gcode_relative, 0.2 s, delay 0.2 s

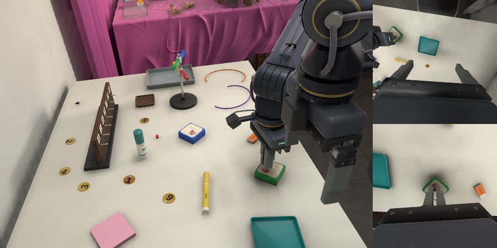R 411 -235 52, 0 0 -100, 11 -99 0, 7. L 446 -6 269, 0 0 -100, 0 100 0, 110. Base. Camera 644 296 598, -7 -80 -59, -99 14 -8

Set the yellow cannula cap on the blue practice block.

T1 G91 G1 X0.8 Y-0.9 Z6.2 A0.1 B-0.2 C-0.6 S4.8
